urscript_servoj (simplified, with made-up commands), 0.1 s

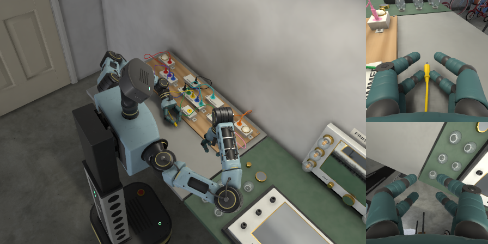R joints 100 71 -67 133 115 -111 122, 317 -237 301, 0 0 -100, 58 -82 0, 31, tips 19 -24 131, 19 24 131, -19 24 131, -19 -24 131. L joints 47 65 -83 96 149 -55 -22, 375 138 36, -12 -92 -38, -99 13 0, 22, tips 19 19 131, 19 -19 131, -19 -11 129, -19 11 129. Torso joints 685. Base. Camera -298 -793 1500, 38 49 -79, 84 -54 7
right: servoj([1.7430, 1.2305, -1.1727, 2.3129, 2.0108, -1.9304, 2.1282])
right: rq_move(183)
right: set_thumb([0.019, -0.024, 0.131])
right: set_index([0.019, 0.024, 0.131])
right: set_middle([-0.019, 0.024, 0.131])
right: set_ring([-0.019, -0.024, 0.131])
left: servoj([0.8221, 1.1371, -1.4556, 1.6835, 2.6040, -0.9538, -0.3759])
left: rq_move(205)
left: set_thumb([0.019, 0.019, 0.131])
left: set_index([0.019, -0.019, 0.131])
left: set_middle([-0.019, -0.011, 0.129])
left: set_ring([-0.019, 0.011, 0.129])
set_torso([0.685])
set_base([0.000, 0.000, 0.0000])

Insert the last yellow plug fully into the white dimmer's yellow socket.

right: servoj([1.7431, 1.2312, -1.1724, 2.3138, 2.0111, -1.9303, 2.1283])
right: set_middle([-0.019, 0.024, 0.132])
left: servoj([0.9089, 1.2672, -1.4602, 1.8934, 2.4866, -0.8460, -0.1601])
left: rq_move(204)
left: set_middle([-0.019, 0.005, 0.122])
left: set_ring([-0.019, -0.005, 0.121])
set_base([0.000, 0.000, 0.0002])
